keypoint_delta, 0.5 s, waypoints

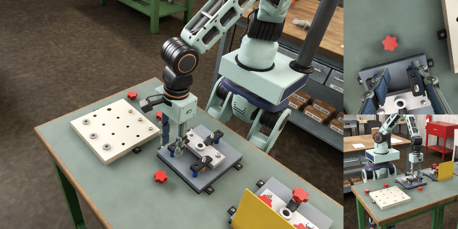R 38 569 541, 1 100 0, -67 0 74, 46. Base. Camera 1543, 4 65 76, 100 -7 0

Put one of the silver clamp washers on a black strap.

R308547554497500502497499502 B500500500
